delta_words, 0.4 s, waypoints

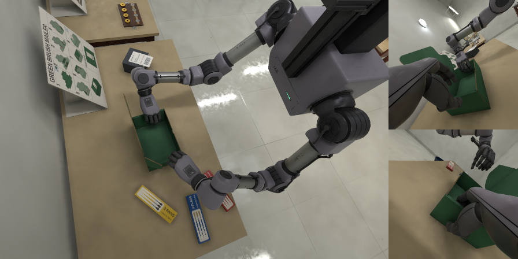R -52 908 451, 6 99 -12, 44 -14 -89, 23, tips 15 32 123, 23 70 125, 5 70 124, -13 70 122, -33 68 109. L 72 805 203, -31 88 36, 57 47 -67, 39, tips 15 -20 124, 23 -73 125, 5 -74 125, -13 -74 121, -34 -74 109. Base. Camera 1718, 15 91 40, 99 -17 0

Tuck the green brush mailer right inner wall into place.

R left 2 away 5 tipnear 1 tipright 1 close 19t503529488i498480494m500490497r500494499l501497500 L right 0 open 1t501499500i500499500m500501500r500500500l500500500 B500500500
